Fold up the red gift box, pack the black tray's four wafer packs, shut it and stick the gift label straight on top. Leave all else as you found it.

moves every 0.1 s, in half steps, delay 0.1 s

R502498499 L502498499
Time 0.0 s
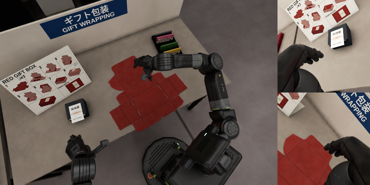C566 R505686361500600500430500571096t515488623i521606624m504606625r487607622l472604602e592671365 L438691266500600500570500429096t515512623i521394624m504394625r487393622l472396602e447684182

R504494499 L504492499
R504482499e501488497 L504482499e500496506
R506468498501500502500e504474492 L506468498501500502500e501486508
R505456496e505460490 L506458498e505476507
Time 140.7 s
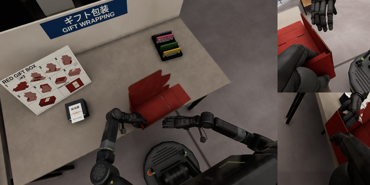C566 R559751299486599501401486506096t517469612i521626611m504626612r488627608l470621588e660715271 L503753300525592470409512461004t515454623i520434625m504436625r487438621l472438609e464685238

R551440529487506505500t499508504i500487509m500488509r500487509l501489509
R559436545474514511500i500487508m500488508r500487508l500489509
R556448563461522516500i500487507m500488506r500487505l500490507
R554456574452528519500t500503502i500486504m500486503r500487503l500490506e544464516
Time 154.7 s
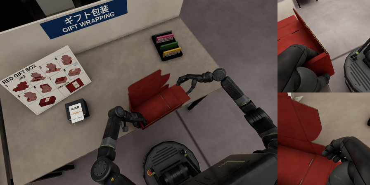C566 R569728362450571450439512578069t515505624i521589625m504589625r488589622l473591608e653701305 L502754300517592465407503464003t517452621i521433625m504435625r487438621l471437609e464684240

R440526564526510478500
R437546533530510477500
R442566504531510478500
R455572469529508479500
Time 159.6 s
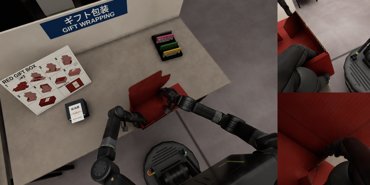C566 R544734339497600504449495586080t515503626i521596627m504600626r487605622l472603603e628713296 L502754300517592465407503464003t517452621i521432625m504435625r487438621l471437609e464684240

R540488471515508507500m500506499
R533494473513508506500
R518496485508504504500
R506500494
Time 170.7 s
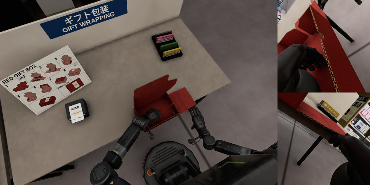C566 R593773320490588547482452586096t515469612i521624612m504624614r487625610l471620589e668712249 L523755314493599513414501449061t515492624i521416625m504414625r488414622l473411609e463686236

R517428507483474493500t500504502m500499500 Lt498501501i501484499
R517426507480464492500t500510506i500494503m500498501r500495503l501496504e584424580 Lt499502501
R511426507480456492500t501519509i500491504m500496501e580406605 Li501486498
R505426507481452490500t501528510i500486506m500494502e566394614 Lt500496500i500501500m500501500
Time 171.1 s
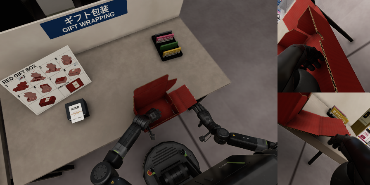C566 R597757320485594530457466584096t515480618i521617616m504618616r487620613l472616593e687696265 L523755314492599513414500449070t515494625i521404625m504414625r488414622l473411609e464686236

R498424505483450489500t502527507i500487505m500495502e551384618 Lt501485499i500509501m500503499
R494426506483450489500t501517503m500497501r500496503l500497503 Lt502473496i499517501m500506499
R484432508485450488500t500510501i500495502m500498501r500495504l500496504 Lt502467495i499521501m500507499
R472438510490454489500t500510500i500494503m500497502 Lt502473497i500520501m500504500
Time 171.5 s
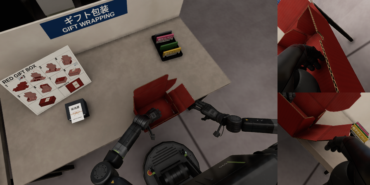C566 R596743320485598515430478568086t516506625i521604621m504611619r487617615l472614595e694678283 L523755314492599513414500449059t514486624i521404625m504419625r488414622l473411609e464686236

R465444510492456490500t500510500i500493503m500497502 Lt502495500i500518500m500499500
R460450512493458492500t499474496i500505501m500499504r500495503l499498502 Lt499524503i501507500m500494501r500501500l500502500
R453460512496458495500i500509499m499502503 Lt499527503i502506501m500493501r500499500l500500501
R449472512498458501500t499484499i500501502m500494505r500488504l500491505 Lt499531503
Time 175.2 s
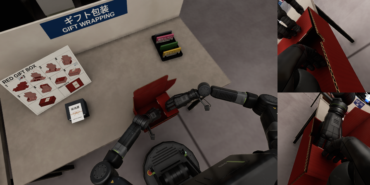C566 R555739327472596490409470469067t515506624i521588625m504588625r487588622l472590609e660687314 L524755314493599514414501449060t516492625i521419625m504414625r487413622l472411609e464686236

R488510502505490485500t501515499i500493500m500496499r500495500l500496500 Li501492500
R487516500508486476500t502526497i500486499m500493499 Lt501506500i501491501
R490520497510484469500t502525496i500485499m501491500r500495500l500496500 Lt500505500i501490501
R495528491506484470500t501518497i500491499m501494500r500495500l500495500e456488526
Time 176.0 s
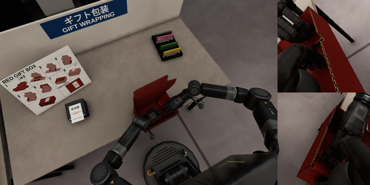C566 R556747325504600495412501452038t513522623i520572624m504578624r488579622l472581609e647684322 L523755314493599514414502449065t517496624i521418625m504414625r487413622l472411609e463686236

R502530487495498491500t505525493i500494499 Lt498499500
R500526487495500491500t504527492i500489498m500490499r500496500l500496500 Lt498499500i502486499
R497526486495498491500t505528491i500489497m500491499r500492500l500492500 Lt497498500i502485499
R497526486495498491500t505528491i500489497
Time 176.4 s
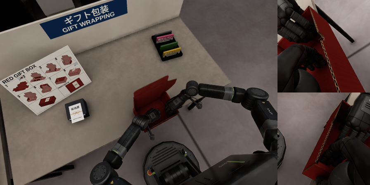C566 R558750325510599494412506452023t513529621i520564623m504568623r488575622l472576609e644684323 L523755314493599514414501448065t516495624i521416625m504414625r487413622l472411609e463686235

R496524484497498491500 Lt497498500i502484499
R496524484497498492500 Lt497497500
R499524485497496492500 Li502484499
R500524487497496492500 Lt496497500i502484499
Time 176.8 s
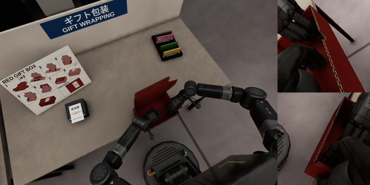C566 R558750325515599494413511452021t513529621i520564623m504567623r488571622l472573609e643684323 L523755314493599514414501448064t516494624i521415625m504414625r487413622l472411609e463686235

R500524489498498494500 Li502484499
Li502484499
R503524490497498497500 Lt496497501i502484499
hold
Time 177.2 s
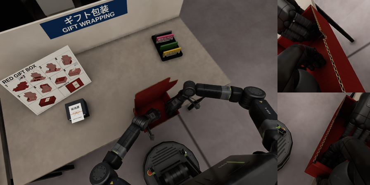C566 R558750325518598495414514451021t513529621i520564623m504567623r488571622l472573609e641684324 L523755314493599513415501448064t516493624i521415625m504414625r487413622l472411609e463686235

R503526490497498497500 Lt495497501
hold
R506524492 Li502490499
R506526492499500496500 Lt496495500i500506501
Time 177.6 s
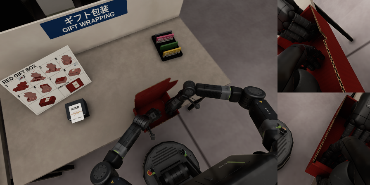C566 R559750325519598496414514451021t513530621i520565623m504568623r488571622l472573609e641683324 L523755314491599512415499448072t515495625i522400624m503416624r487413622l472411609e464686236

Lt496494499i499510501m501497501
Li499512501
R506526492495498498500 Lt496492499i499514501m501496501
R507524491492500503500 Li499516502m501495502
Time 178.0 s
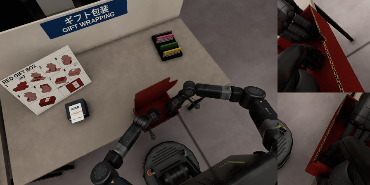C566 R559750325519598496414514451021t513531621i520566623m504569623r488571622l472573609e641683324 L524755314492599513415500448073t515497624i522403624m504416624r487413622l472411609e464686236

R508524493491500510500 Lt496490500i499517502
R508524493488502515500 Lt497489500i499518501m501495501
R508522493487502517500 Li499518500m501495501
R508522493485502518500 Lt500491500i499518500
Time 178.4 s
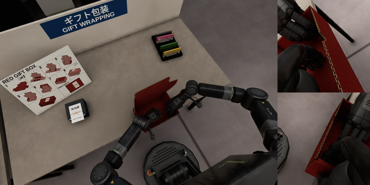C566 R559750325510599491412504452020t513533620i520567624m504569624r488571622l472573609e644684323 L524755314493599514414501448068t512494624i522408625m504413625r487413622l472411609e464686236

R506522494485502518500 Lt501491501i499517501
R506520492487502517500t505519493r500495499 Lt502492501
R504520492487502517500 Lt503493501i499513500m500499500
R504518492486502520500 Li499510500m499502500
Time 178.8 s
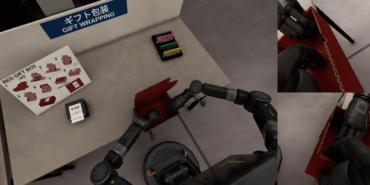C566 R560750326494598482412486455017t513537619i520569624m504571624r487571622l472573609e650688318 L524755314494599514414502449060t511490624i521419625m505410626r487413622l472411609e463686236

R502516493486502520500t505516495r500495499 Lt504495500i500507500m499503499
R501516491486502515500 Lt504496500i500505500
R499514490490502512500 Lt505497500i500503500
Rt505512497m501495498r501496499 Lt504498500i500502500
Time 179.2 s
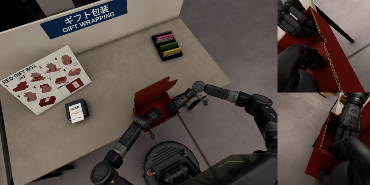C566 R561751326483595476413474458014t513541617i520569624m504570624r487571622l472573609e652690316 L524755314494599514414501449057t513488624i520421625m504413625r487413622l472411609e464686236

Lt504500500i500500501
Rl500498500 Lt505501500i500499501
Rr500497499 Lt505502501i500498501
Lt505503501i500497501
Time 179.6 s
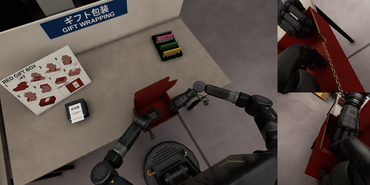C566 R561751326481595475414472458012t513542617i520568624m505569624r488570622l472572609e653691315 L524755315494599514414502449056t514488624i521420625m504413625r487413622l472411609e463686236

Lt505504501i500496501
Lt505505501i500495501
Lt505506500i500494501
Lt505507500i500493501
Lt505508500i500491501
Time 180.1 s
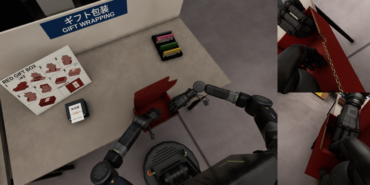C566 R561751326481595475414472458012t513542617i520567624m505569624r488570622l472572609e653691315 L524755315493599514414501449057t515488624i521420625m504413625r487413622l472411609e463686236

Rl501500500 Lt505508500i500490501
R496500501500500500500 Lt504508500i500489500
Rl501499500 Lt503508500
Rt505516495i500483496m500492499r500495499l500498500 Li500488500
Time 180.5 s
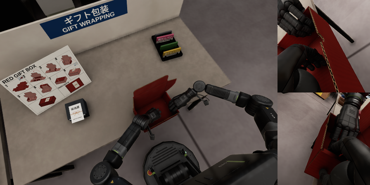C566 R561750327482595476414473458010t514542618i520567624m505569623r488569622l473572609e653691315 L523755314493599514414501449060t517491624i521418626m504413625r487413622l472411609e463686236

Ri500483495m499491499 Li499488500
Rt505517494i500483495 Lt501507500i499487500
Rt505518493m500494498r500496499l500498500 Li500486500
R497500503500500500500t505517492i500487495r500497499 Li500486499
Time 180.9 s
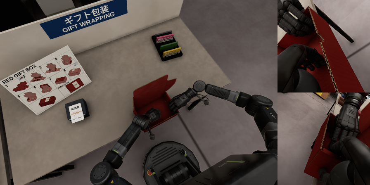C566 R561750327481595476414472458005t514543619i521562624m504564624r487565621l473570609e653691315 L523755314493599514414501449064t517494625i520417626m504413625r487413622l472411609e463686236

R496500501m500497499 Lt500504500i500485499
Rt504519491i500485495m500493498r500497500l500498500
Lt499503500i501488499
Ri499485495 Lt498502500
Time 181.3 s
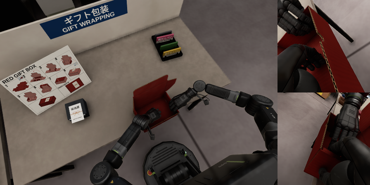C566 R561750327482595476414473457003t514544619i522562624m504562624r487564621l473568609e653690315 L523755314493599513414501449067t517495625i520412625m504413625r487413622l472411609e463686236

R499500503500500500500r501496499l500498500
Lt498501499i502490499
hold
Lt497501500
R497504499t502513494i500490496m500496498r500498499 Li502492500
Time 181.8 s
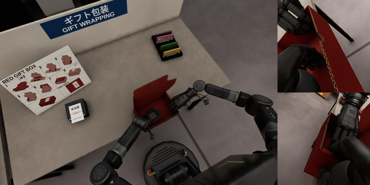C566 R561750327482596476414473457003t514544619i521562625m504563624r488563621l473567609e653690316 L523755314493599513414501448067t517495624i520411625m504413625r487413622l472411609e463686236

R494512489501500497500t501503499i500498500m500499500r500499500l500499500 Lt496500500
R493516481504500492500t500499500i500501500m500501500r500501500l500501500 Lt496500500i502493500
R493518481509498484500t500499500i500502500m500502500r500502500l500502500 Lt495499500
R494516483515496476500t501499500i500503500m500503500r500503500l500503500 Li502493500
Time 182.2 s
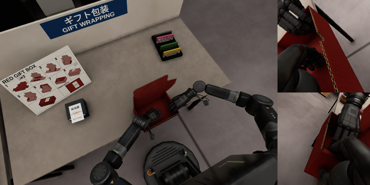C566 R561750327484596479413476457005t513542619i521562625m504563624r488563621l473567609e653690316 L523755314493599513414501448067t517495624i520412625m504413625r487413622l472411609e463686236

R490508491518498474500t502500500r500503500l500503500 Lt495498500
R493506492518498474500i500501500m500501500l500501500 Lt494497500
R494506494518498474500t503502500
R492506496517498475500t504503500l500499500 Li503494500
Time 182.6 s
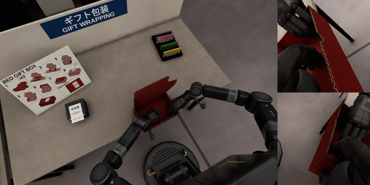C566 R561752325502600491411497454012t511538620i521565625m504566624r488567621l473571609e650687319 L523755314493599513415501448067t515495624i521412625m504413625r487413622l472411609e463686236

R493504498512498479500 Lt498497501i502495501
R495504498508498487500t503505499
Rt503505498 Li502496501
Rt503506498
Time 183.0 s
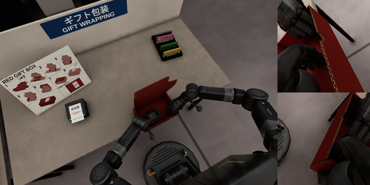C566 R561753325516599500413515453013t513537621i521565625m504566624r488567621l473570609e646685322 L523755314493599514415502448066t513494625i521412626m504413625r487413622l472411609e463686235

Rt503507497 Lt499497500
Rt503492503i500498500m500498501r500497500l499497500 Li502496500
Rt502490504i500497501m500497501r500496500l499496500
R497502499499500498500m500497501r500496500l500495500 Lt500496499
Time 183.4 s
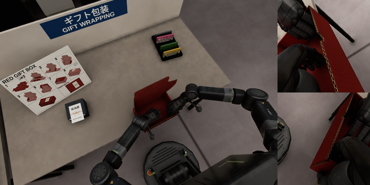C566 R561753324517599501413515453015t515534622i521564625m504565625r488566621l473568609e645685322 L523755314494599514415502448066t514494625i521412626m504413625r487413622l472411609e463686235

Ri500496500m500495500r500496500l500495500 Li502497499
R499500504i500494500m500495500r500496500l500495500 Lt500496500
Ri500494500m500495500r500496500l500495500 Li502498500
Ri500495500m500495500r500496500l500495500 Li501499500
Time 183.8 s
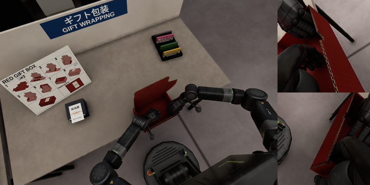C566 R561753324517598501413516453016t515528624i521559626m504559625r488560621l473562609e645685322 L523755314493599514415501448065t513493624i522411625m504413625r487413622l472411609e463686235

Rt500503499i500498499m500499499r500494500l500494500 Lt501497501i501499501
Rt501513496i499494497m500498498r500494500 Li501500501
Rt502525492i499487495m501495497 Lt502496500
Rt504532486i499482492m501492496r500495498 Li501500501
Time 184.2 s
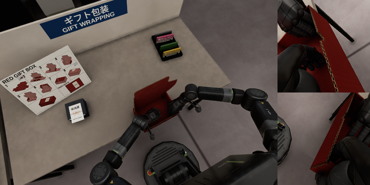C566 R561753324517598501413516453007t516535623i521556625m504557625r488555622l473555609e645685322 L523755314493599514414501448065t513493625i521412625m504413625r487413622l472411609e463686236

Ri499482492r501494497 Li501501501
Rt503529486i498480491m500491496r501493497l500498500 Lt503496500
Rm500490496r501494497 Li501501501
Rt503529486l500498500
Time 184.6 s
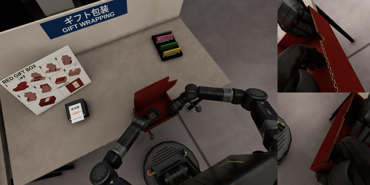C566 R561753324517599501413516453004t516536623i522555625m504556624r488555622l472554609e645685322 L523755314494599514414502449065t514493624i521412625m504413625r487413622l472411609e463686236

Rm501491496l501498499 Li501502501
R501500504498500501500 Lt503495501i500502501
R503500503496500506500
R503500503493502511500 Lt504495501i500502500
R506498504493502515500 Li500503500
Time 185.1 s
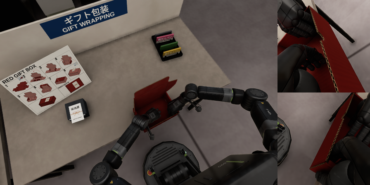C566 R560753324514599499413512452004t516536623i523555625m504555625r488555621l473553609e646686321 L523755314494599514414502449065t514493624i521413626m504413625r487413622l472411609e463686236

R506498504492502518500
R506498504490502519500
R506498504490504519500 Lt505494500
R506496504490504519500
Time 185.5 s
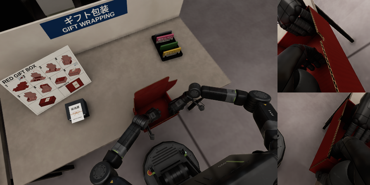C566 R561753324503600493412500453004t516537623i524555625m504556625r488555622l473555609e650687319 L523755314493599514414501449065t514494625i521413625m504413625r487413622l472411609e463686236

R506496504490504520500
R504496505490504520500 Li500504500
R504496505490504519500e515506488 Lt505493500
R504494505491502516500i496479490l502494498 Li500504501
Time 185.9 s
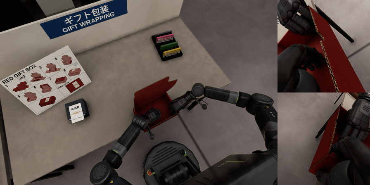C566 R561753324490599486412485454003t516537622i524555626m504556625r488556622l472557610e653689316 L523755314493599514414501449066t514494624i521413625m504413625r487413622l472411609e463686236

R504494505493504515500 Li500505501
Lt506493501
Lt506493501
Ri499480490l503494498 Li499506501
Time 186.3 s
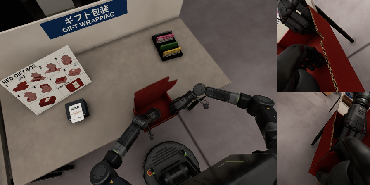C566 R561753324483597482414476454003t516537622i520555626m504555625r488556622l472558610e654690315 L523755314493599514414501449065t514493624i522412625m504413625r487413622l472411609e463686236

hold
R501494504498504505500 L495526491i499507501
R501498502499502503500 L495512493
R500498500498502501500 L496488495t507493500
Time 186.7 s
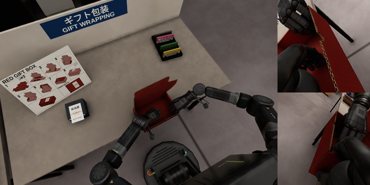C566 R561753324484597482414477454003t516537622i521555626m504556625r488556622l473558610e654690315 L523755314493599513414500449063t516490625i520412626m504413625r487413622l472411609e463686236

R502498499t503527487l502496498 L497450499
R501498497 L498416501t498500500i501501500m500502500r500502500l500502500
Ri498476488m500491495r500497499l500501500 L490410491500502500500t495503499
R499498496501500502500 L479420484502506499500t495502499i500500499m500504500r500503500l500503500
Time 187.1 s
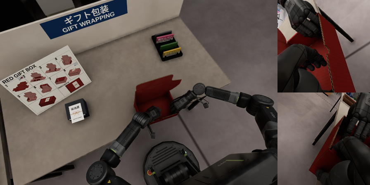C566 R562753325483597481414476455002t518539622i521557626m504555625r488554621l474554608e655690315 L522742314492599512414499449056t518487625i521417626m504415625r488414622l473413609e460680235

L470438481503506501500t497498499m500501500r500503500
Rt501525488r501496499l499501500 L464454477502506499500t499500500i500500499r500502500l500503500
L454470472502504499500t500497500i500503500m500505500r500505500l500504500
L447482466502504499500t500491500i500505500m500503500r500506500l500505500
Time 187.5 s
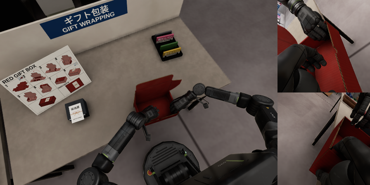C566 R561753324483597481414476454002t518539622i520557626m504555625r488553621l474555608e654690315 L515732310492599514412500453055t515487624i521418625m504416625r488417622l473417609e455675231

L449500465t500500501i500501500m500501500r500501500l500501500
L458516471t500497500i500504500m500504500r500504500l500504500
L474528482t500498500i500505500m500505500r500505500l500504500
Rt500525489m501491495 L488532491t500496500m500505500l500505500e500504494
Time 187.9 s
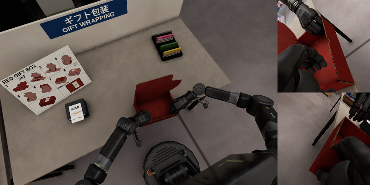C566 R561753324483597481414477454002t518539622i520557626m504555625r488553622l473556608e654690315 L505733304493599515411500454046t515483624i521423625m504421625r488422622l472421609e451672221

L499536496t500496500i500504500m500505500r500505500l500504500
L502536499t500496500i500504500m500505500r500505500l500504500
L501538497t500496500m500505500
L501532497t500493499i500503500m500502500r500504500l500504500
